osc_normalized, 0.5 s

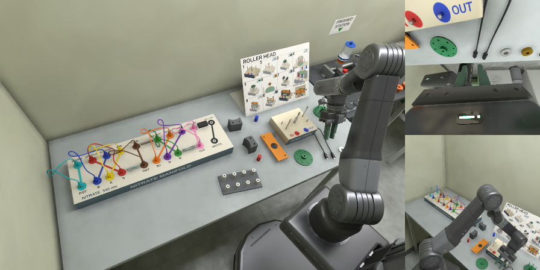R 302 -332 100, -45 30 -84, -35 -93 -14, 24. Base. Camera 131 595 1009, 45 -40 -80, -61 -79 5

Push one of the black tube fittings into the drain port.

[-0.197, -0.176, -0.200, -0.082, 0.293, -0.282, 0.56, 0.000, 0.000, 0.000]
